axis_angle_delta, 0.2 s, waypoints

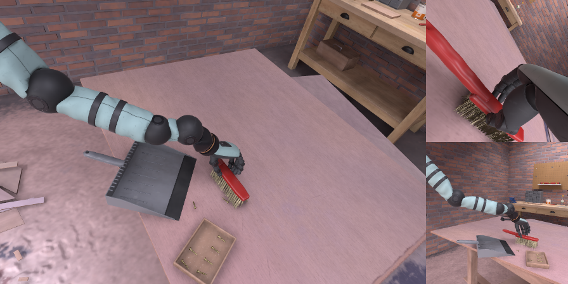R 595 -368 883, 9 -29 -95, 100 6 7, 30, tips 15 24 124, 22 68 125, 5 69 125, -12 65 122, -32 64 109. Base. Camera 222 -725 1536, 44 53 -72, 85 -51 15

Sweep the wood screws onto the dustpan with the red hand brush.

position: -2.1 0.3 -0.1; rotation: 0.00 0.00 -1.00 8.0; gripper: 1.5; thumb: 0.4 3.9 -1.6; index: -0.2 -2.2 -0.7; middle: 0.0 -1.4 -0.6; ring: 0.1 -0.6 -0.2; little: 0.0 0.0 0.0
base: 0.0 0.0 0.0
